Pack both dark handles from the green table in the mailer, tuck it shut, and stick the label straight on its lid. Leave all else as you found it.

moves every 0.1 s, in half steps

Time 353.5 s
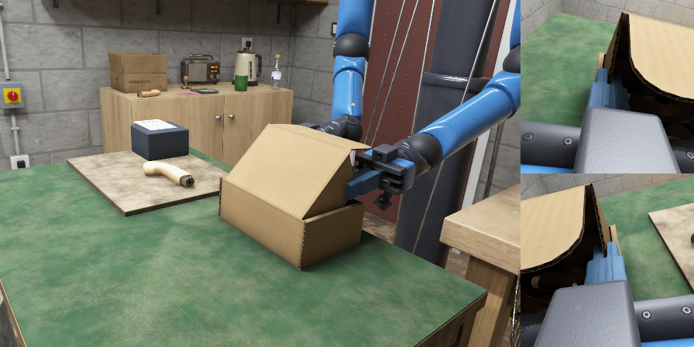C520 R506562452422514440439502579002e563511554 L537562413424514436435498576002e642511479

R501506502494500507500 L503506501
hold
R500500500500500500500 L500502500500500500500
hold
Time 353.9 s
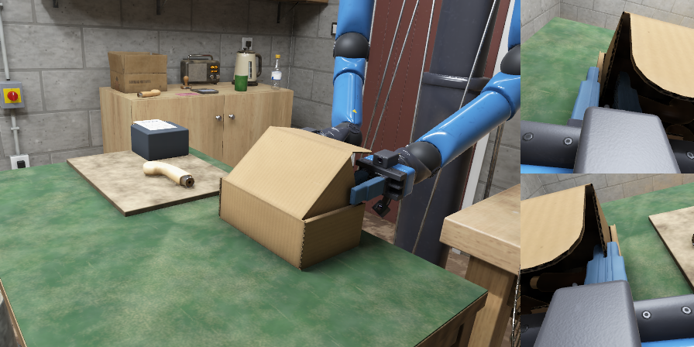C520 R506563452421509439439502579002e563511552 L537563413424509436436497576020e641511478

R501498502
hold
hold
R500500500
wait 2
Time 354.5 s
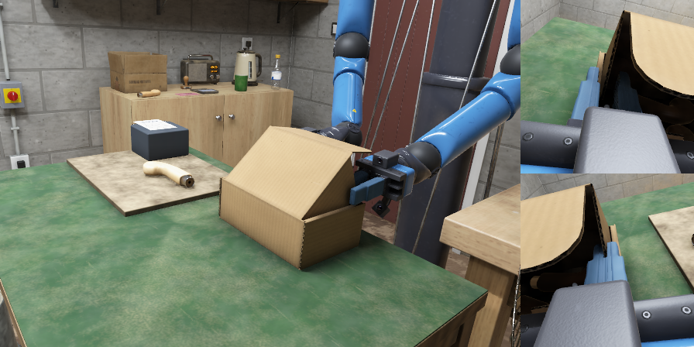C520 R506563452421509439439502579002e563511552 L537563413424509436436497576020e641511478

L516498513
L534494529
L552488552498500501500
L563480571496500500500
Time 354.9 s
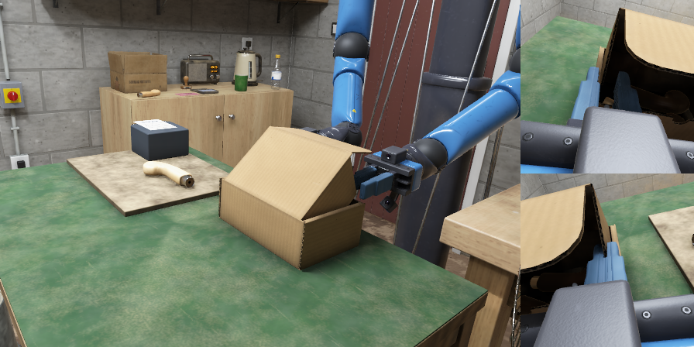C520 R506563452421509439439502579002e563511552 L544562420424509436435498576020e649509481

L553468578491498493500
L534458575487498486504
L509456557491498478500
L490458539496498469510
